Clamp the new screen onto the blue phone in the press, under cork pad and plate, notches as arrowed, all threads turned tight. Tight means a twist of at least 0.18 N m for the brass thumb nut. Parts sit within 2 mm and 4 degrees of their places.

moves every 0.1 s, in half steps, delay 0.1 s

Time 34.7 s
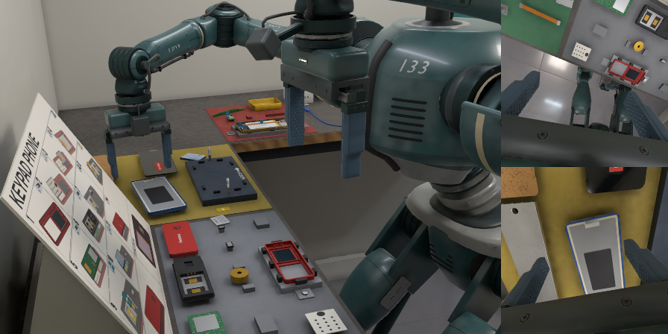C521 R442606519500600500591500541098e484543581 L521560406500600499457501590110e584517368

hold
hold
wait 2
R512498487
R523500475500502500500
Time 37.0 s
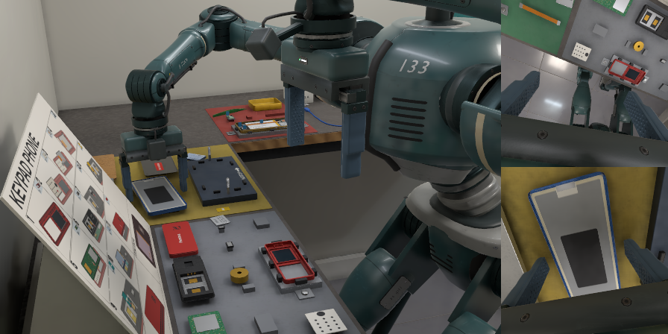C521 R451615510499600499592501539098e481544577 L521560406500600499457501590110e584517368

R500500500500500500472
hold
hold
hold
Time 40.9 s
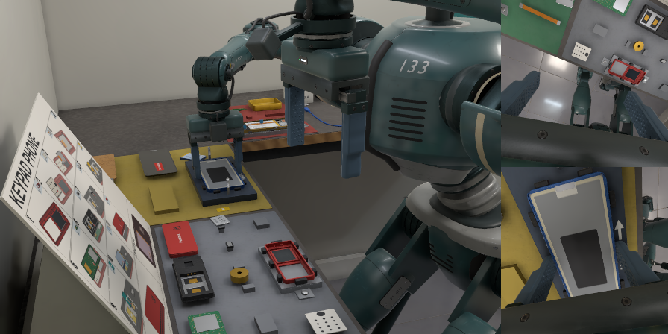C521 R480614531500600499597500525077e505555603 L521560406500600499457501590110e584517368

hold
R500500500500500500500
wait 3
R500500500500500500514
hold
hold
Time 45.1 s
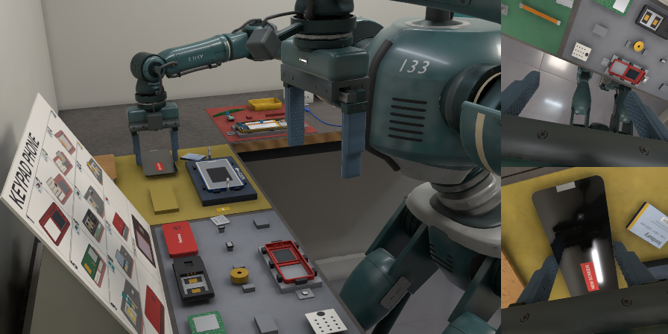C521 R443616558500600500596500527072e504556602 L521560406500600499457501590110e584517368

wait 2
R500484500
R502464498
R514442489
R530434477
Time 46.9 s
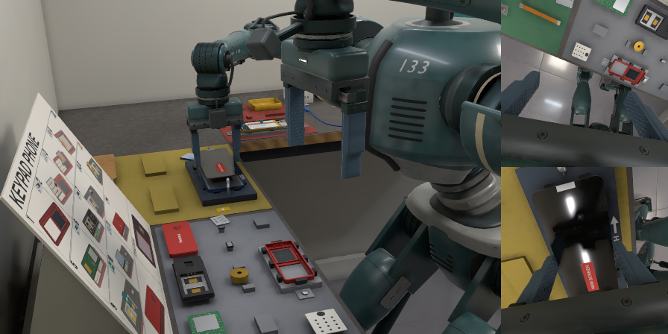C521 R480608531500600500597500525072e505555602 L521560406500600499457501590110e584517368

R500516500
hold
hold
hold
R498500500
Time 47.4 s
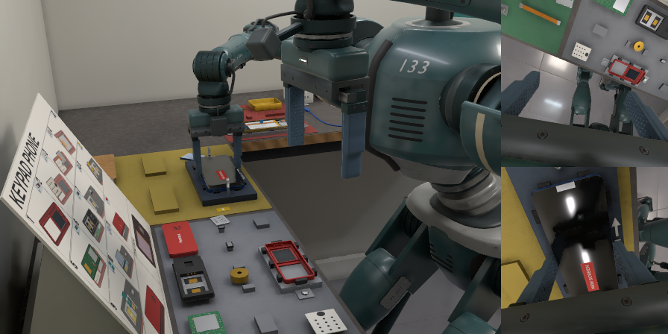C521 R480611531500600500597500525072e505556602 L521560406500600499457501590110e584517368

R500504500
R500508500
R500510500
R500508500
hold
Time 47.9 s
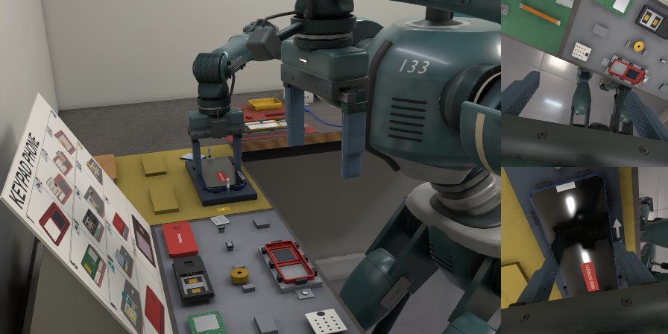C521 R480612531500600500597500525072e505556602 L521560406500600499457501590110e584517368

hold
R500500500500500500500
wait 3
R500500500500500500514
hold
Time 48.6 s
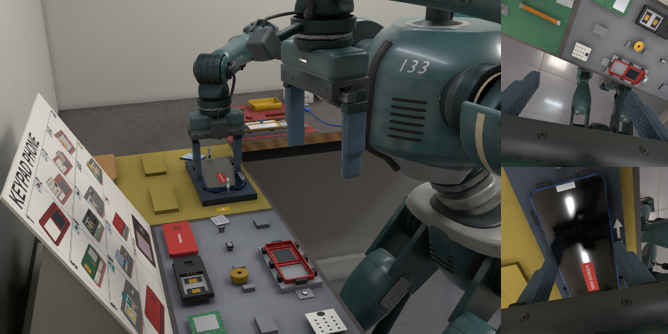C521 R480612531499600500597501525072e505556602 L521560406500600499457501590110e584517368

hold
hold
hold
hold
R498482500500500498500
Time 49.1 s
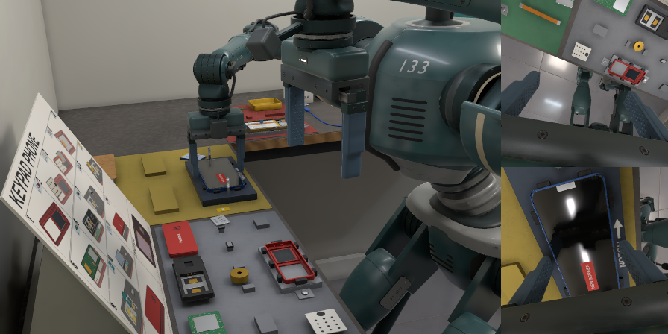C521 R480612531499600500597501525086e505556602 L521560406500600499457501590110e584517368

R493464504
R465454509
R437458519
R412472526
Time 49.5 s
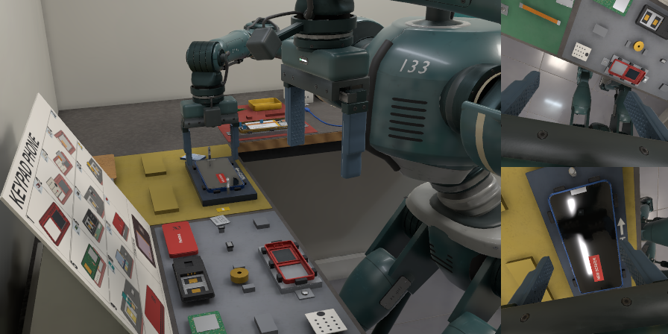C521 R477606532500600500597500525086e505555602 L521560406500600499457501590110e584517368

R398488529500500500506
R392500530
R390502531500500502500
R390502533
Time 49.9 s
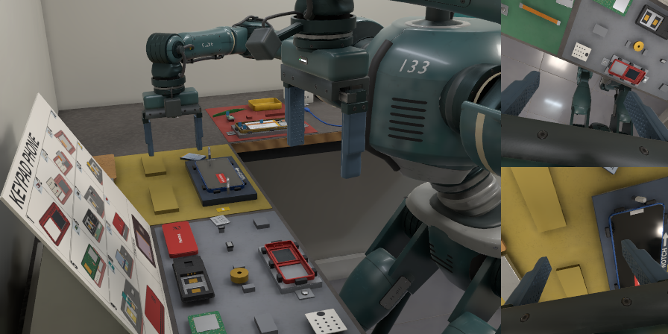C521 R454603539501600500597499525092e501554599 L521560406500600499457501590110e584517368

R390502533
R390502533e462486463
R390502533e456484454
R392500532501498504500
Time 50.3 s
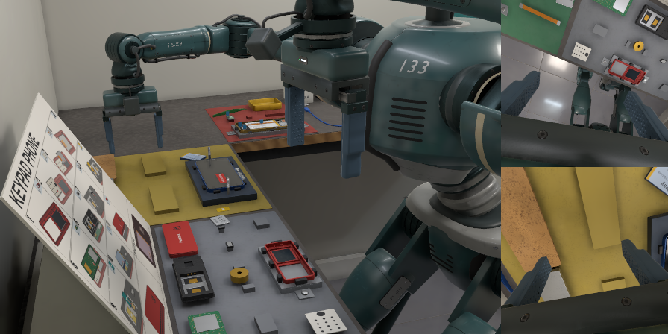C521 R432603546501600499597499525092e493552593 L521560406500600499457501590110e584517368

R402504528
R421514522
R442526516
R467530509
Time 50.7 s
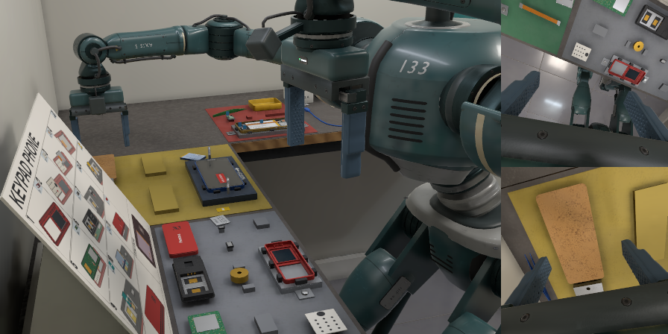C521 R414604551500600499597500526092e484551582 L521560406500600499457501590110e584517368

R487528505
R496518503
hold
hold
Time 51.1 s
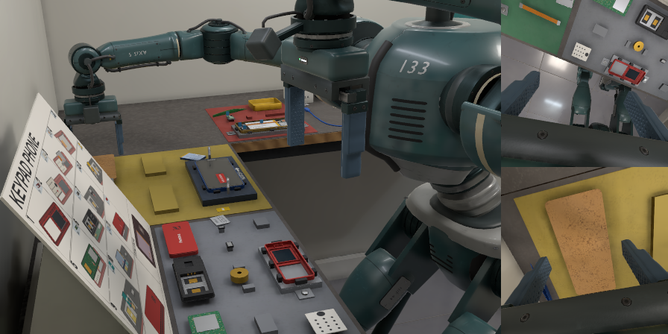C521 R411609552500600499597500526092e481552579 L521560406500600499457501590110e584517368

hold
R501508496
R503518493500502500500
R503524495
R502522498
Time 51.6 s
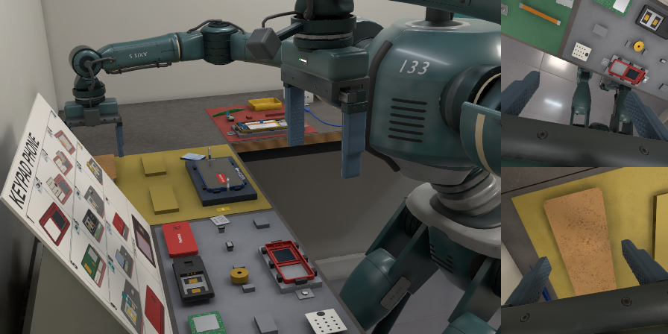C521 R411611552500600499597501525092e482553579 L521560406500600499457501590110e584517368

R502520500
R500516500
R500510500
hold
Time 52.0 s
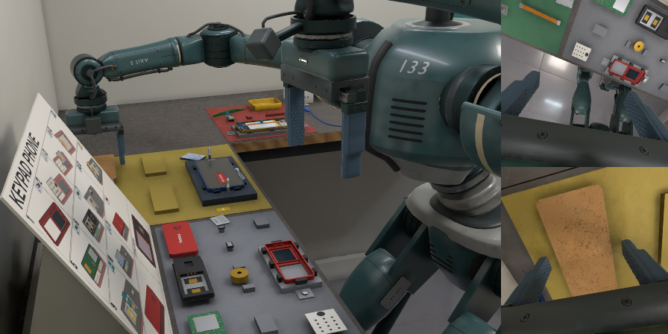C521 R411615551500600499597501525092e481554579 L521560406500600499457501590110e584517368

hold
R500500500500500500474
hold
hold
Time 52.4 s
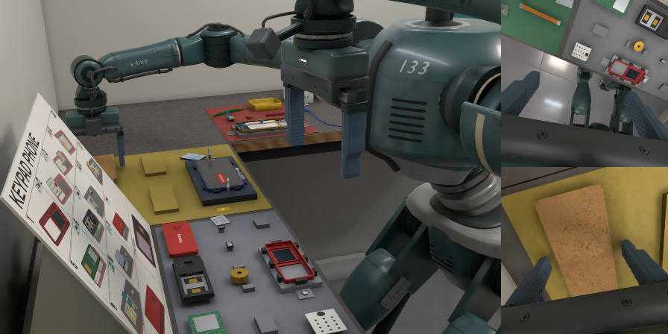C521 R411615551500600499597501525086e481554579 L521560406500600499457501590110e584517368

hold
hold
hold
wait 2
R500482500
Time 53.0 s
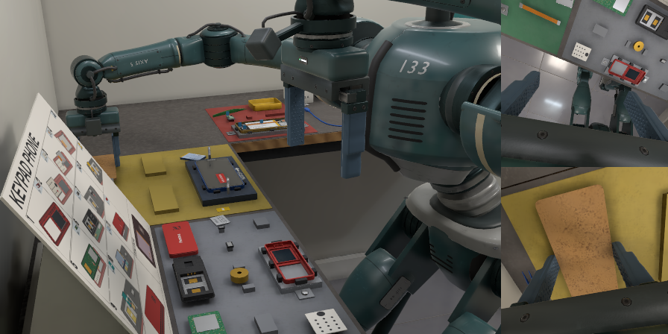C521 R411615551500600499597501525069e481554579 L521560406500600499457501590110e584517368

R504464499
R519442494
R541436490
R568452482
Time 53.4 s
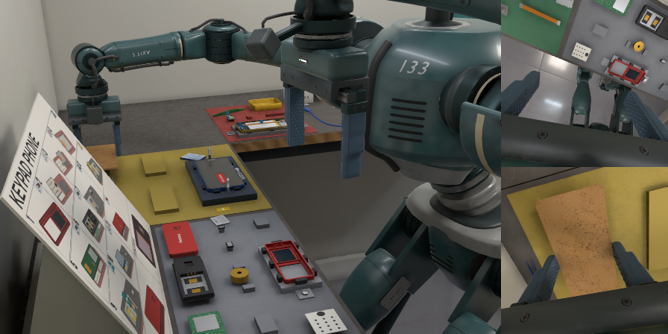C521 R414607550499600499597501525069e483552580 L521560406500600499457501590110e584518368

R589478476
R600494471
R604498470
R605502472
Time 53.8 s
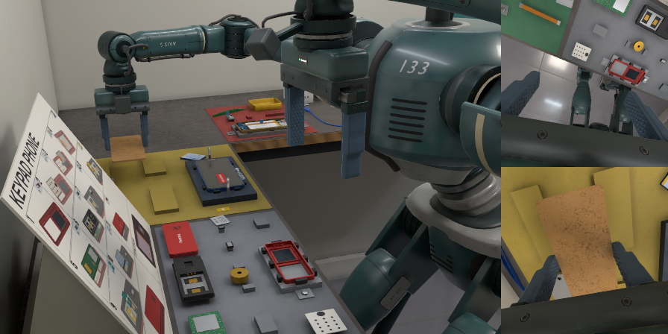C521 R432602546498600500597502525069e491552591 L521560406500600499457501590110e584518368

R607502472
R607500472
R604500470
R604502470
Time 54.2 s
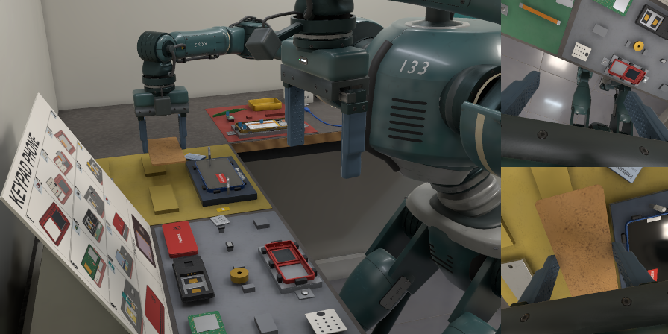C521 R453602540498600500597502525069e500554599 L521560406500600499457501590110e584518368

R602502471
R593502475
R579508480502500498500
R554522485
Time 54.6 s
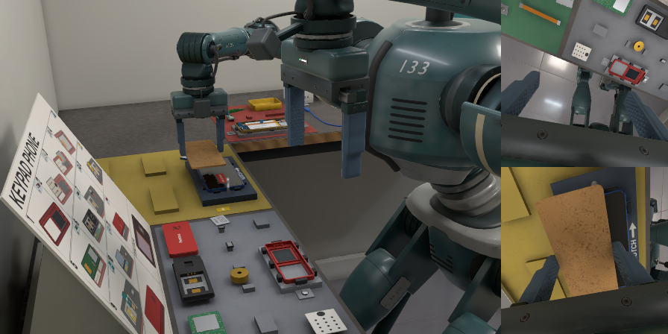C521 R473602534498600500597502525069e505556602 L521560406500600499457501590110e584517368

R533536491
R515536495
R506528499
R500516500
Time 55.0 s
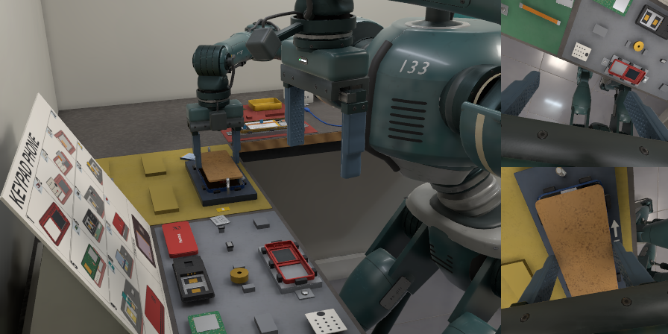C521 R479608533499600501597501525069e506556603 L521560406500600499457501590110e584517368

hold
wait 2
R498502500
R498506500498500498500
R500508500
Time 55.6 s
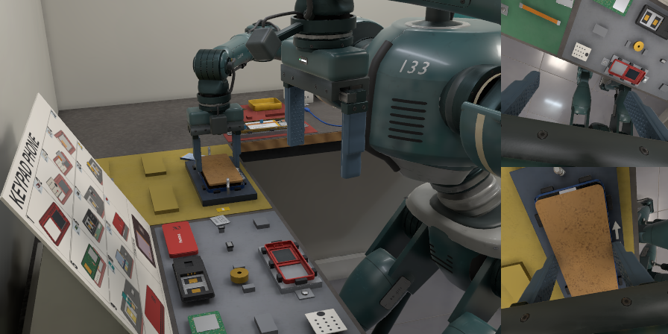C521 R479610533499600501597501525069e506557603 L521560406500600499457501590110e584517368

R500508500
R500508500
hold
hold
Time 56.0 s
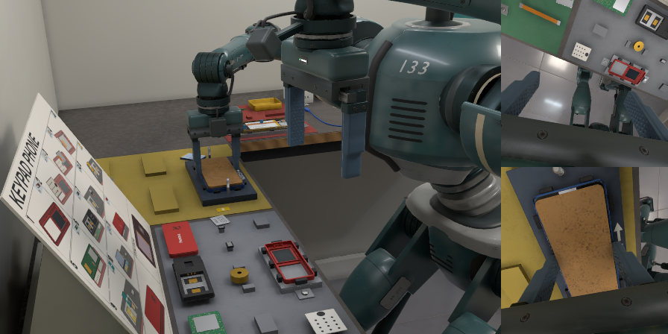C521 R479612533499600500597501525069e506557603 L521560406500600499457501590110e584517368

R502502500500500500515
hold
hold
R500500500
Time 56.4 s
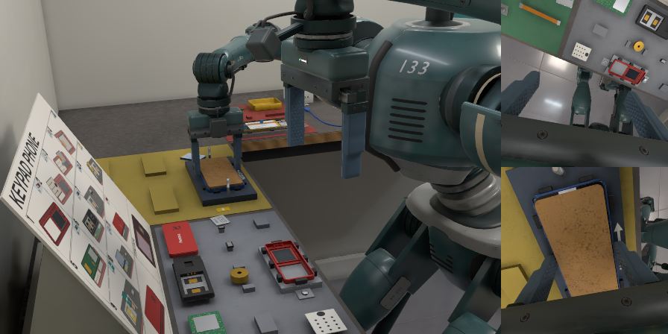C521 R479612533499600500597501525075e506557603 L521560406500600499457501590110e584518368

hold
hold
R498482500
R493464497500504500500
R482456491500522500500
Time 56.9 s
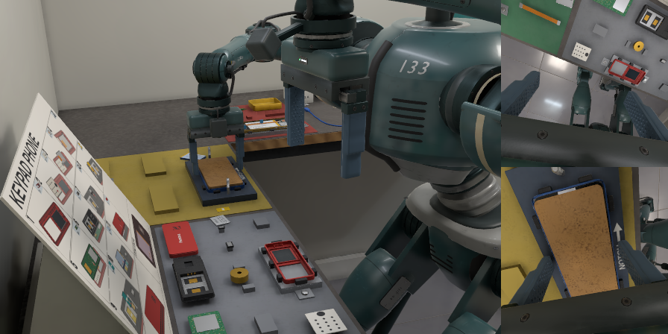C521 R479612533499600500597501525084e506557603 L521560406500600499457501590110e584518368

R470460484500546500500e474484481
R456474476500574498500e464480473
R445488471502596500500e456478466
R438498468502604500500e453480461
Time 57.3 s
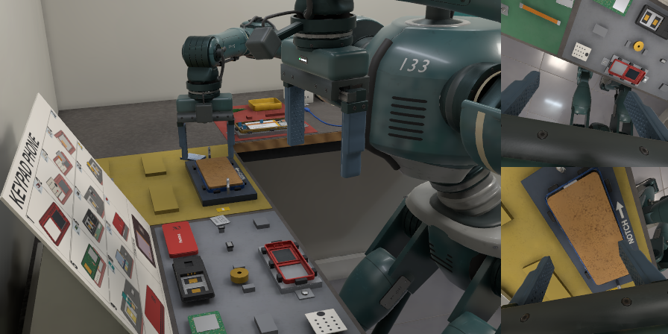C521 R474603530499600499600501494084e501554600 L521560406500600499457501590110e584517368

R433498465500608500494
R433500465500608500500
R436502466500606500500
R435500464500606500500
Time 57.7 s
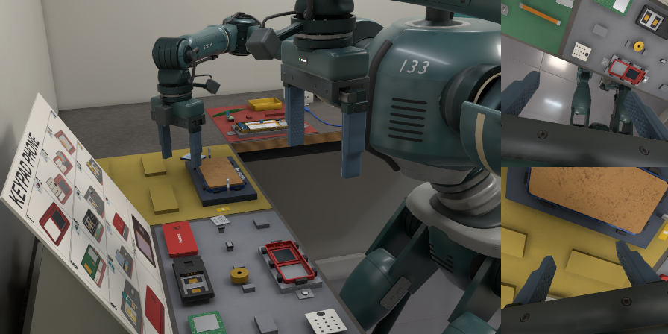C521 R460603523500600500568500427078e492550591 L521560406500600499457501590110e584517368

R433500465500608500500
R433500465500608500500e462484446
R436502466500608500500
R435500464500608500500
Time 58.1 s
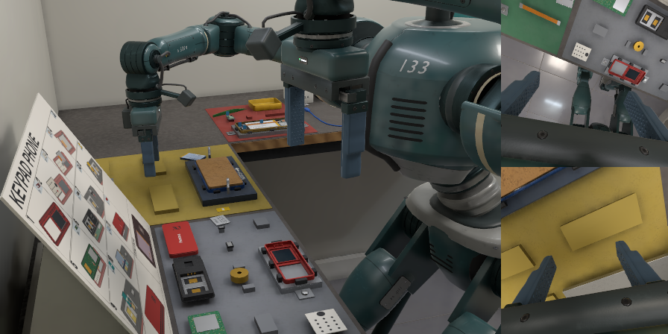C521 R447603515500600500498500400078e483548581 L521560406500600499457501590110e584517368

R435502464502608500500
R433500465502606500500
R436502466500604502500
R445512472500590502500
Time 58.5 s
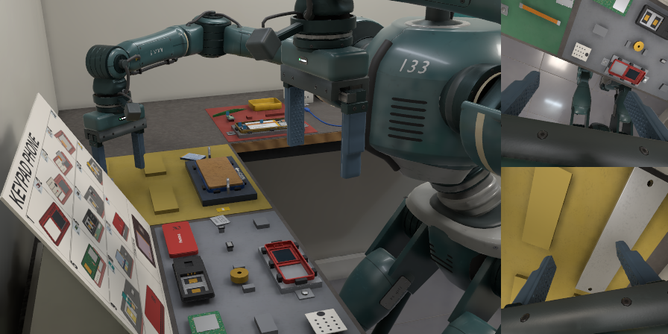C521 R433603508500600500429500430078e477547569 L521560406500600499457501590110e584517368

R459524478500570500500
R477528488500540500500e491504475
R491526496
R498514498
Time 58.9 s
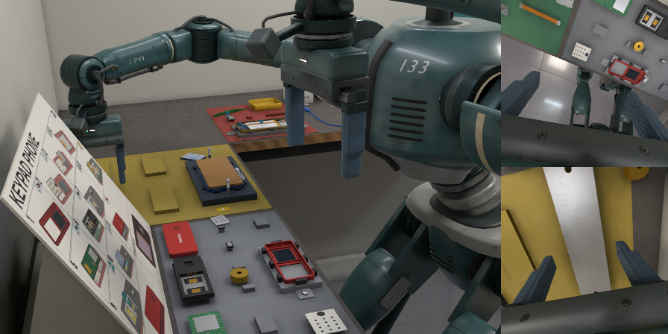C521 R424607503500600500404500474078e473548560 L521560406500600499457501590110e584517368

hold
R500500500500500500500
hold
R502502500
R503510495
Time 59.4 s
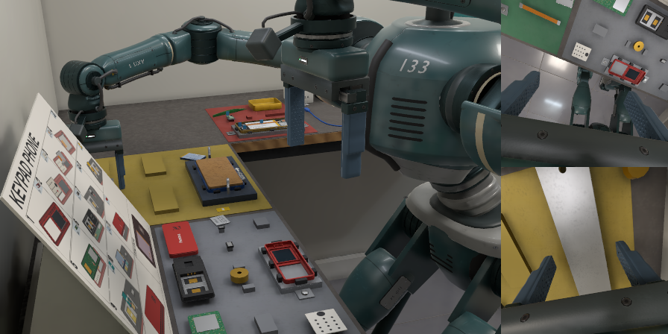C521 R424609503500600500403500474078e473548560 L521560406500600499457501590110e584517368

R505518493
R503522493
R501522496
R502520498
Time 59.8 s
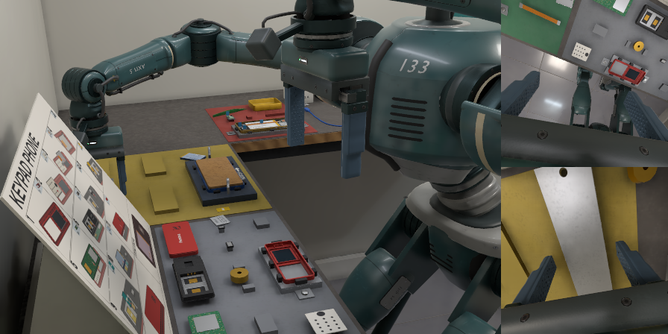C521 R425612502500600500403500474078e473549560 L521560406500600499457501590110e584517368

R500516500
R500510500
hold
hold
